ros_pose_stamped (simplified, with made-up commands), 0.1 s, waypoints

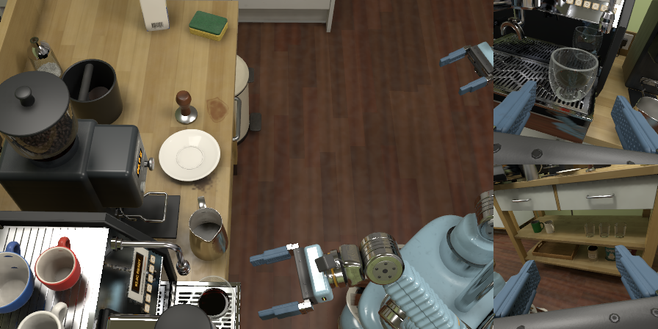R 379 -314 852, 37 91 -19, 93 -37 5, 94. L 257 550 1081, 55 79 -25, 82 -57 -1, 94. Camera 1 809 2121, 38 -35 -86, -69 -73 -2
right_pose: {position: {x: 0.3793, y: -0.3142, z: 0.8523}, orientation: {x: -0.630, y: -0.443, z: -0.539, w: 0.342}}
right_gripper: {position: 0.0940}
left_pose: {position: {x: 0.2566, y: 0.5499, z: 1.0806}, orientation: {x: -0.704, y: -0.362, z: -0.541, w: 0.285}}
left_gripper: {position: 0.0940}

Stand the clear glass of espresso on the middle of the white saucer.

right_pose: {position: {x: 0.3789, y: -0.3138, z: 0.8526}, orientation: {x: -0.629, y: -0.444, z: -0.539, w: 0.342}}
left_pose: {position: {x: 0.2813, y: 0.6000, z: 1.0721}, orientation: {x: -0.702, y: -0.363, z: -0.542, w: 0.285}}
